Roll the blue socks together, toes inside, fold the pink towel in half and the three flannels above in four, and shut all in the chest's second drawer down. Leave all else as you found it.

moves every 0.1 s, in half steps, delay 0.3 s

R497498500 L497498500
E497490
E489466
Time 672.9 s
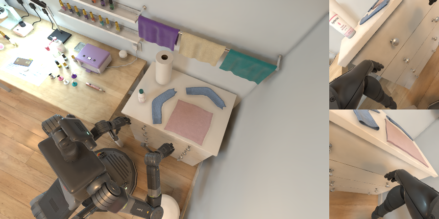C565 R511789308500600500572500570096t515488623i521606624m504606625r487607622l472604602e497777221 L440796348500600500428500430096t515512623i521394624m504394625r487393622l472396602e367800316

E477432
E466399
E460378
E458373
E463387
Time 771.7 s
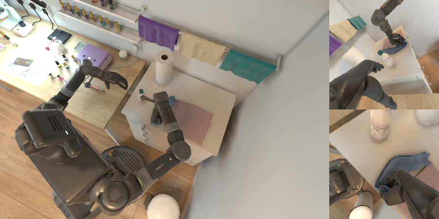C565 R497756348486572432514570570001t516541622i521558625m504558624r487554621l472555609e526700289 L435737396518598499402518505096t515512623i521394624m504394625r487393622l472396602e352734361

R501498496
Rt503524489m501493497
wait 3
R500502503
R502506507
R502502504498500499500t501516493i500488496m500495498r500502500l500502500
R501494498t500503499i500495499m500499500r500505500l500505500
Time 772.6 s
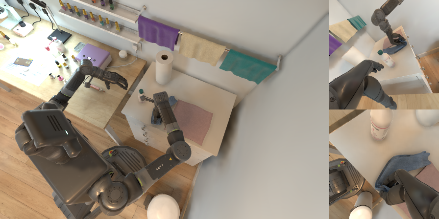C565 R497756347486572432514569570001t516542623i521558625m504558625r487553621l472555609e526700288 L435737396518598499402518505096t515512623i521394624m504394625r487393622l472396602e352734361

R498488496504500498500t499488502i500506500m500507501r501508500l500509500
R498488496510500498500t499492501i500502499m500502500r500505500l501505500
R500488500518500497500t499487501i500508500m500507500r500508500l500507500
R502488507527500496500t500496500i500502500m500501500r500503500l500503500
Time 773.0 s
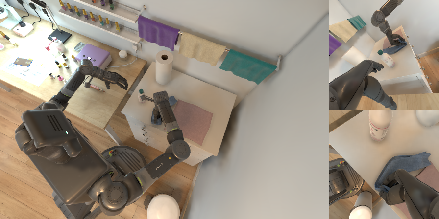C565 R497757348486571431515570570002t516541623i521558626m504558625r487555621l472557609e525700289 L435737396518598499402518505096t515512623i521394624m504394625r487393622l472396602e352734361

R503488513532500495500t500494500i500506500m500506500r500507500l500507500
R503490515533500494500t500495500i500505500m500505500r500506500l500506500
R504494514535500492500
R504496514535500492500t500498500
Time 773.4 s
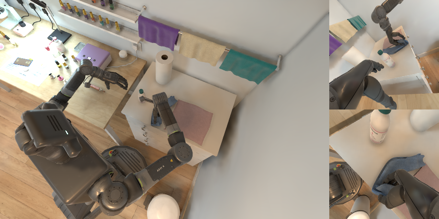C565 R497755349488579440516562577020t515529624i521564625m504564625r487564621l472566609e528699286 L435737396518598499402518505096t515512623i521394624m504394625r487393622l472396602e352734361

R504498511535500492500e517506463
R501500508536500493500
R502502504536500493500
R501504498535500495500
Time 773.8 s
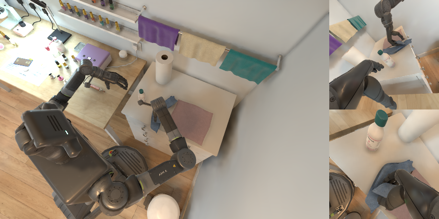C565 R498754353492591459519541589030t515524624i521569625m504569625r487570621l472571609e531701279 L435737396518598499402518505096t515512623i521394624m504394625r487393622l472396602e352734361

R501504496535500492500
R499508494535500492500
R499506494536500493500
R499502492533500494500t500497500i500503500m500503500r500503500l500503500
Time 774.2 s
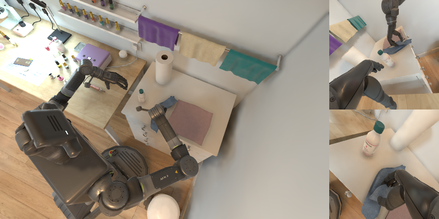C565 R499755356497598482520518596030t515525624i521569625m504569625r487570621l472571609e534703271 L435737396518598499402518505096t515512623i521394624m504394625r487393622l472396602e352734361

R499490492527500496500t500491500i500508500m500509500r500509500l500509500
R498480493519500495500t500497500i500502500m500503500r500502500l500503500
R498474493518500497500t500495500i500505500m500505500r500505500l501505500
R499474489522500495500t500491500i500509500m500508500r500508500l501506500
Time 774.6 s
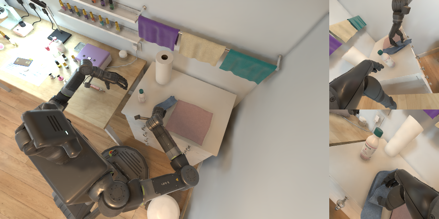C565 R499756356501600506520494598031t515524624i521570625m504570625r487570621l472572609e535709261 L435737396518598499402518505096t515512623i521394624m504394625r487393622l472396602e352734361

R498482483525500495500i500509500e501510457
R496490473525500495500l500505500
R495496465524500496500
R494498459524500496500
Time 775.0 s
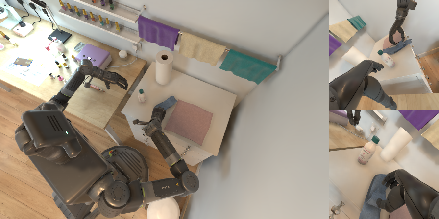C565 R499752355504598520520480596047t515516624i521578625m504578625r487579621l473580610e535711255 L435737396518598499402518505096t515512623i521394624m504394625r487393622l472396602e352734361

R495498462521500496500
R494500469515500497500
R498498483
R499500494503500500500
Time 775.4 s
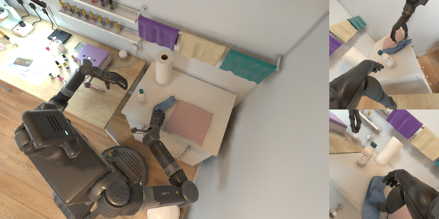C565 R498750350508593536519463591058t515510624i521583625m504583625r487583621l473585610e534714244 L435737395518598499402518505096t515512623i521394624m504394625r487393622l472396602e352734360

hold
hold
hold
R501498498
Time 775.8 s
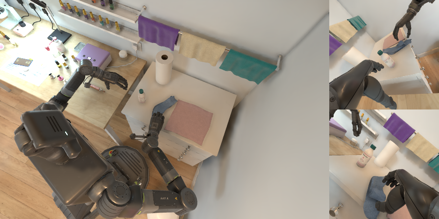C565 R497750346509590543518456588058t515510624i521583625m504583625r487583621l473585610e533716238 L435737395518598499402518505096t515512623i521394624m504394625r487393622l472396602e352734360

Rt500498500i500502500m500502500r500502500l500502500
R499496494503500500500t500493500i500507500m500508500r500508500l501504499
R498496490507502498500t500488500i500512500m500513500r500513500l500508497
R495496483510502498500l500508497
R496496479513504497500
R495494475515504497500
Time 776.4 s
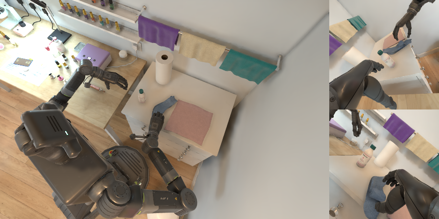C565 R497750345509590543518456588068t515506624i521588626m504589626r487589622l473589609e533716237 L435737395518598499402518505096t515512623i521394624m504394625r487393622l472396602e352734360

R493496471519504495500t500498500i500502500m500502500r500502500l500502500
R493498471519504495500t501497500i500503500
R493502474521504496500l500502499e477516458
R496510476522504495500t500499500e477516461
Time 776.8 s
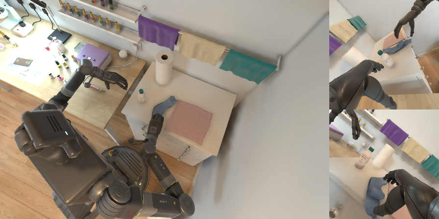C565 R496749342512585551519447583083t514498624i521596625m504596625r487597621l473596606e530719232 L435737395518598499402518505096t515512623i521394624m504394625r487393622l472396602e352734360

R496518479521502494500e473518460
R496528479521500494500e467522461
R497534482522500495500e465522464
R499544486521500496500
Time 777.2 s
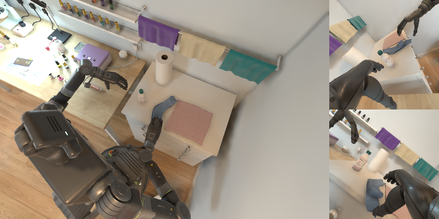C565 R495750337517576562519435574088t515495624i521599625m504598625r487598622l473596606e526722223 L435737395518598499402518505096t515512623i521394624m504394625r487393622l472396602e352734361

R498542496519500495500t500502500
R504538514517500495500t500501500i500499500m500499500
R509532530511500496500
R513520538
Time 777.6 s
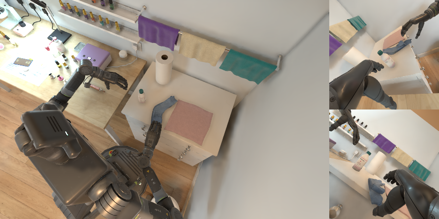C565 R494756334519566572517425564088t515495624i521599625m504598625r487598622l473596606e519726216 L435737395518598499402518505096t515512623i521394624m504394625r487393622l472396602e352734361

R512510536
R510500529
R508500522497500500500t500503500i500497500m500497500r500497500l499499500
R507500513493500502500t500504501i500499500m500499500
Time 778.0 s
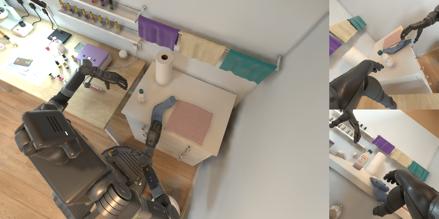C565 R496762340520561577515421559086t515496624i521598625m504597625r487598622l473596606e515731219 L435737395518598499402518505096t515512623i521394624m504394625r487393622l472396602e352734361

R504498508489500504500t500510501i499496501m500498500r500494500l500498501
R502498504483500505500t500504500i500496500m500496500
R502502501481500505500t500503500i500498500m500499500r500496500l499500500
R502504501481500505500t500512500i500493500m500496500r500496500l500498501
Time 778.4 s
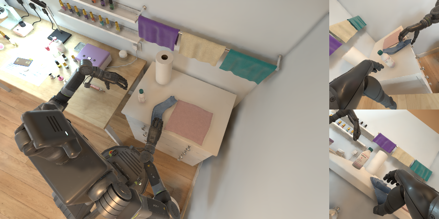C565 R497762344520563575516423561081t515499625i521596626m504595625r487596621l473593608e515732223 L435737395518598499402518505096t515512623i521394624m504394625r487393622l472396602e352734361

R502504501481500505500t500502500i500498500m500496500r500495500l500497501
R502502501481500505500t500501500i500497500m500495500l500497501
R502502501481500505500t500499499i500498499m500495500r500496500l500496501
R502502504482500506500m500495500l500497500
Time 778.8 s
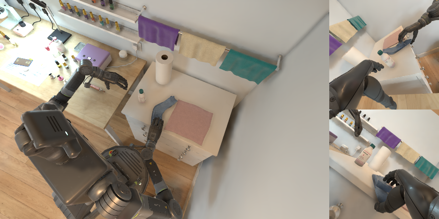C565 R497763344518573566518431570066t515510625i521589626m504592625r487590621l472592608e518731224 L435737395518598499402518505096t515512623i521394624m504394625r487393622l472396602e352734361

R500504503483500505500t500502500i500496500m500496500r500498500l500497500
R500502503486500504500t500504500r500495500l500495500
R502502501489500501500t500509499i500494500m500497499r500495500
R500500500493500502500t500501500i500499500m500499500r500498500l500499500
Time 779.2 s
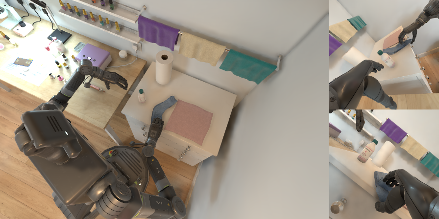C565 R497764344515581557521441578062t515509624i521586625m504585625r487585621l473586609e522728228 L435737395518598499402518505096t515512623i521394624m504394625r487393622l472396602e352734361

Rt500497500r500503500l500503500
Rr500503500
hold
hold
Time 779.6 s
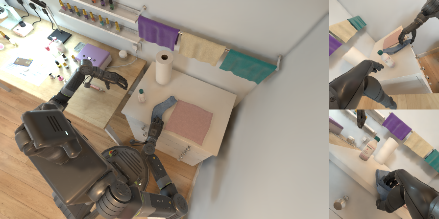C565 R497765344514585551522447582054t515514624i521583625m504583625r487581621l473583609e524727231 L435737395518598499402518505096t515512623i521394624m504394625r487393622l472396602e352734361

hold
hold
R503500503
hold
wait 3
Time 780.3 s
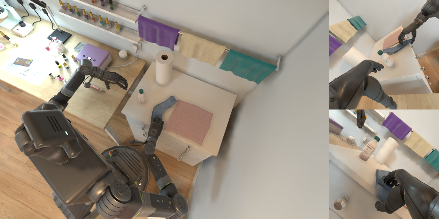C565 R497765344513585551522447582058t515511624i521583625m504583625r487584621l472586609e524726231 L435737395518598499402518505096t515512623i521394624m504394625r487393622l472396602e352734361

hold
R500502500
R500504500
R501506498
R503506500
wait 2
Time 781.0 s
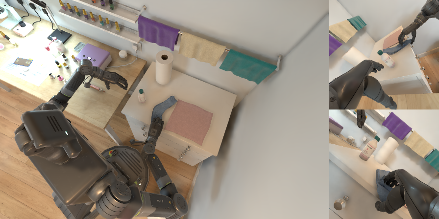C565 R497765345514585551522447582058t515511624i521583625m504583625r487584621l472586609e524727231 L435737395518598499402518505096t515512623i521394624m504394625r487393622l472396602e352734361

R500498500
hold
Ri500499500
hold
hold
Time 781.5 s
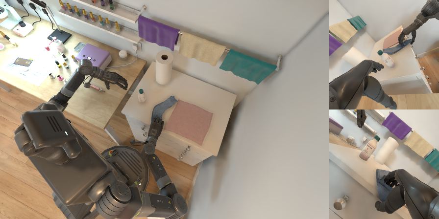C565 R497766345514585552522447582058t515511624i521584625m504584625r487584621l472586609e523727231 L435737395518598499402518505096t515512623i521394624m504394625r487393622l472396602e352734361

Rm501499500
R501502498503500500500
R501506498510500498500
R501510496517498495500
R498510493523498493500
R499512492529500493500
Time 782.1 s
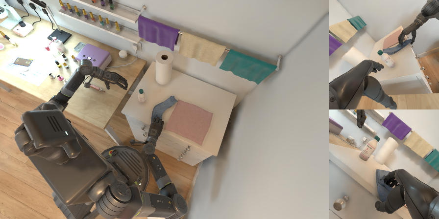C565 R497766345514584553522446581058t515510624i521583625m505583625r487584621l472586609e523727231 L435737395518598499402518505096t515512623i521394624m504394625r487393622l472396602e352734361

R496512492529500493500m499499500
R496512492529500493500
R498512490526500493500
R498512490525500495500t500501500i500498500m500498500r500499500l500499500
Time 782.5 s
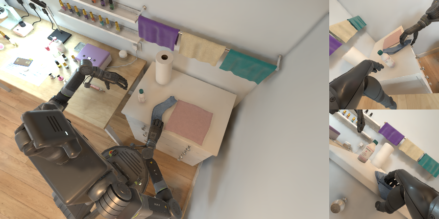C565 R497767344517574566518432571058t515510624i521584625m505584625r487584621l472586609e517732225 L435737395518598499402518505096t515512623i521394624m504394625r487393622l472396602e352734361

R498508490522500495500
R495506491522500495500t500503500i500496500m500496500r500497500l500497500
R496504492519500495500t500505500i500498500m500498500r500495500l500496500
R495500493515498497500t500501500i500499500r500499500l500501500
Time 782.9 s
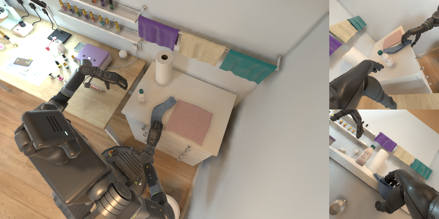C565 R497769343520560577515420558058t515511624i521584625m504584625r487584621l473585609e510736221 L435737395518598499402518505096t515512623i521394624m504394625r487393622l472396602e352734361

R496498492510498498500t500504500i500495500m500495500r500496500l500497500
R496496492t500504500r500495500
R498494490i500495500m500495500
R498492490t500504500i500495500m500494500r500495500l500497500
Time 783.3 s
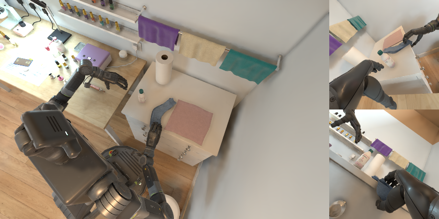C565 R495769341521550584512413548053t515514624i521582625m504582626r487581622l472583610e509737221 L435737395518598499402518505096t515512623i521394624m504394625r487393622l472396602e352734361

R498494490i500495500m500494500r500495500l500496500
R498494493t500504500i500494500m500494500r500495500
R498494493t500504500i500494500m500494500r500496500l500496500
R499496494l500496500
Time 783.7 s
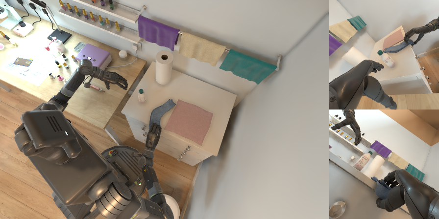C565 R495767340522549585512413547042t515519624i521576626m504576626r487575622l472578610e509737220 L435737395518598499402518505096t515512623i521394624m504394625r487393622l472396602e352734361

Rt500503499i500497499m500498499r500495500l500493500
Rt499500500m500498499r500499500l500499500
R500500500t500502500i500497500r500497500l500497500
Rt500506499i500495499m500496499r500495500l500496500
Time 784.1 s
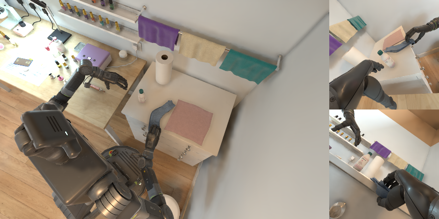C565 R494767338522549585512413547033t516523624i521571626m504571626r487570622l472572610e509736219 L435737395518598499402518505096t515512623i521394624m504394625r487393622l472396602e352734361

Rt501510498i500493499m500495499
R501504498503502500500t500506499i500496499m500497499r500498500l500499500
R500508497504502501500t500498501i500499500m500501500r500502499l500504500
R498512496506502499500t499487501i500508500m500508500r501509499l500511500
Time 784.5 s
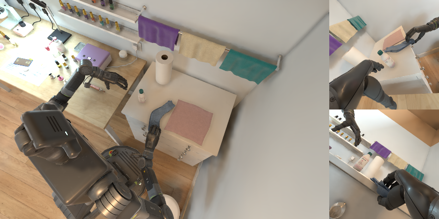C565 R494766338522549585512413547027t516527624i521569625m504569625r487567622l472567610e509736218 L435737395518598499402518505096t515512623i521394624m504394625r487393622l472396602e352734361

R500512497t499493501i500502500m500501500r501504499l500505500
R500512497504500498500t500491501i500506500m500504500r500508500l500507499
R501510498506500499500t500497500i500502500m500501500r500504500l500502499
R500512497t500492500i500508500m500507500r500510500l500508500
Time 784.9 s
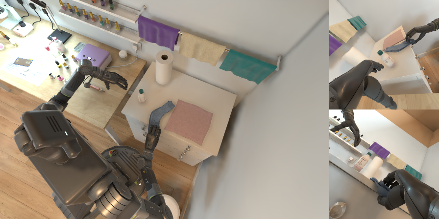C565 R494767338523546586512411544035t515524624i521573625m504574625r488572622l472574610e508737219 L435737395518598499402518505096t515512623i521394624m504394625r487393622l472396602e352734361

R501512498504500501500t500498500i500502500m501502500r500504500l500502500
R501512498504500498500t500494500i500506500m501506500r500506500l501506500
R500510500504500498500t500491500i500509499m501509499r500506500l501508500
R500506500503500500500i500509499m500508499r500505500l500508500
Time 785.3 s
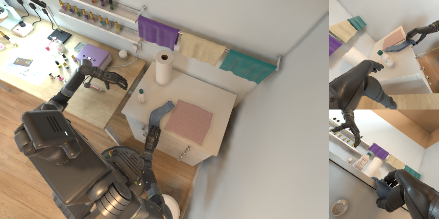C565 R494769337523543587511410542049t515517624i521581625m504581625r488581622l472580609e508737220 L435737395518598499402518505096t515512623i521394624m504394625r487393622l472396602e352734361

R502502501m500505500r500502500
Ri500499500m499500500
Ri500496501m499497501
Ri500496501m500496500
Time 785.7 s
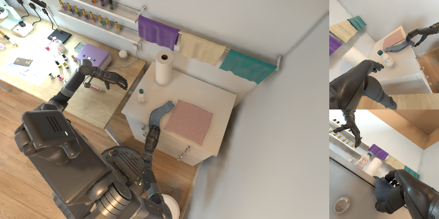C565 R494771337524540588511409539067t515508624i521590625m505590625r487587622l472589609e507738221 L435737395518598499402518505096t515512623i521394624m504394625r487393622l472396602e352734361

Rm500497500
Ri500498500m500498500
Rm500498500
Rm500498500
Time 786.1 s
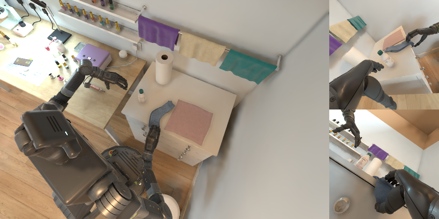C565 R494771337524540588511408539066t515507624i521588625m504588625r487587622l472589609e507738221 L435737395518598499402518505096t515512623i521394624m504394625r487393622l472396602e352734361

Rm500498500
Ri500499500m500498500
Rm500498500
Rm500498500
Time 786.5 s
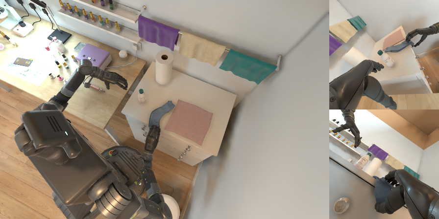C565 R494771337524540588511408539065t515507624i521587625m504587625r487587622l472589609e507738221 L435737395518598499402518505096t515512623i521394624m504394625r487393622l472396602e352734361

hold
Ri500498500m500498500
hold
hold
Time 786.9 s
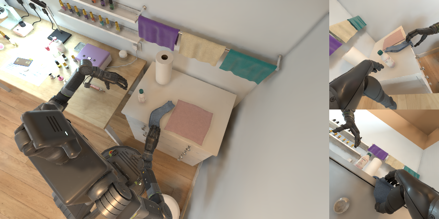C565 R494771337524540588511408539065t515507624i521587625m504587625r487587622l472589609e507738221 L435737395518598499402518505096t515512623i521394624m504394625r487393622l472396602e352734361

R503500500492498501500t500498500i500501500m499500500r500502500l500502499
R503498500483498505500i499502500m500501500
R503496500475500505500t500496500i499504500m500503500r500503500l500503499
R503494500472500509500t500498500l501500500
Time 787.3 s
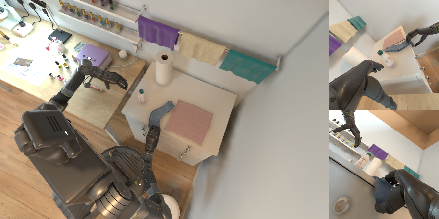C565 R494771337524540588511409539064t515507624i521586625m504587625r487587622l472589609e507738221 L435737395518598499402518505096t515512623i521394624m504394625r487393622l472396602e352734361

R503492503471500507500t500496500i500504500m500504500r500504500l501501500
R503492505470500509500r500502500l500502499
R504492508470500509500t500496500i501504500m500504500r500503500l499504499
R505490509470500509500i501503500r500503500
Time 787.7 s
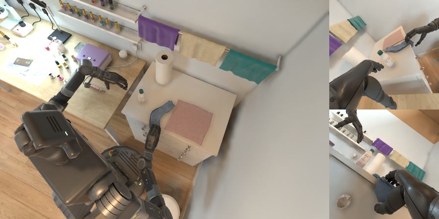C565 R494770337521555581514417554072t515504624i520591625m504591625r487590622l473591608e508736217 L435737395518598499402518505096t515512623i521394624m504394625r487393622l472396602e352734361

R505488509474500507500t500498500i501503500m501503500l499504498
R506488512474500507500t500498500r500502500l500504499
R506490512477500507500i500500501
R507492513478500505500i500499500m500499500
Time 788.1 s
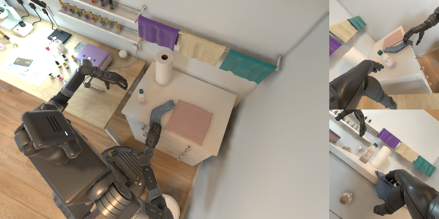C565 R494769338518571568518430569081t515500624i521596625m504596625r487595622l472593608e509735216 L435737395518598499402518505096t515512623i521394624m504394625r487393622l472396602e352734361

R507494513481500505500i499498500
R506494515483500505500
R504494514486500504500m499499500l500499501
R506494512489500504500t500503500i500497500m499497500r500497500l500498501
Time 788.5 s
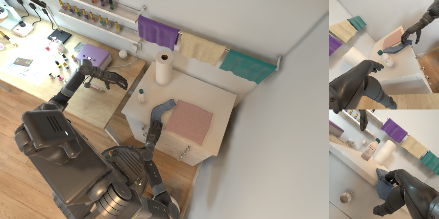C565 R495768340515581556521442579083t515498624i521596625m505597625r487596622l472596606e516732221 L435737395518598499402518505096t515512623i521394624m504394625r487393622l472396602e352734361

R504488508496500502500t500504500i500498500m500499500r500494500l500495502
R503482505503500500500t501510501i500495501m500497500e509492508
R502476504510500498500t500504500i500495500m500495500l500499500
R503472503513500497500t500502500m500495500r500498500l500498501
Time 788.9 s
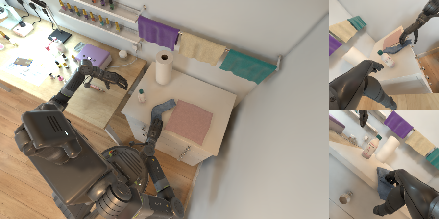C565 R496767342513586549522449583080t515500624i521594625m504595625r487594622l472595607e520730227 L435737395518598499402518505096t515512623i521394624m504394625r487393622l472396602e352734361

R500472497517500495500t500498500i500501500m500500501r500498500
R500474490519500495500t500509500i500497500m500497500r500495500l500495501
R497480482521500494500t500501500i500499500m500498500r500499500l500499500
R498484477522500495500t500503500i500497500r500497500l500497500
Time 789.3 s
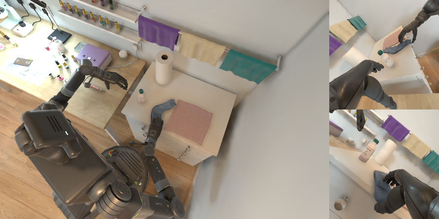C565 R496762343514583554521444580070t515505625i521589625m504590625r487589622l472592608e521729227 L435737395518598499402518505096t515512623i521394624m504394625r487393622l472396602e352734361

R498490477522500495500t500497500i500499500m500499500r500501500l500501500
R498496477522500495500l501500501
R496502476521500494500m500499500
R493508474521500494500r500501500l500501500
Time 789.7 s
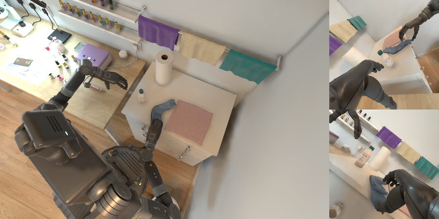C565 R496758340517574565519433571065t515508625i521587626m504589625r487586622l472588609e517730220 L435737395518598499402518505096t515512623i521394624m504394625r487393622l472396602e352734361

R491512472522500495500
R490516471522500495500e480504476
R490516474519500495500e489500486
R492514478515500497500
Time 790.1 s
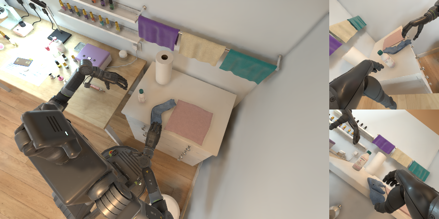C565 R495758335520563575516422561066t515507625i521587626m504588625r487588622l473589609e510733213 L435737395518598499402518505096t515512623i521394624m504394625r487393622l472396602e352734361

R493512484513500497500
R494510488
R498506493504500498500
hold
